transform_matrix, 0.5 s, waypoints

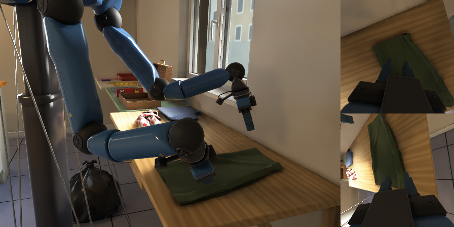R 482 -281 922, 24 67 -70, 37 -73 -57, 36. L 681 83 956, 33 -5 -94, -17 -99 -1, 33. Base. Camera 426 -964 1264, -6 97 -25, 100 7 2
right matrix: 0.895 0.373 0.245 0.482 0.123 -0.734 0.668 -0.281 0.429 -0.568 -0.702 0.922; gripper: 0.036
left matrix: 0.929 -0.169 0.330 0.681 -0.162 -0.986 -0.049 0.083 0.333 -0.008 -0.943 0.956; gripper: 0.033
base: 0.000 0.000 0.000

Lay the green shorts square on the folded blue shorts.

right matrix: 0.814 0.547 0.196 0.510 0.430 -0.794 0.431 -0.265 0.391 -0.267 -0.881 0.933; gripper: 0.055
left matrix: 0.808 -0.508 0.299 0.614 -0.522 -0.852 -0.036 0.115 0.273 -0.127 -0.954 0.959; gripper: 0.054
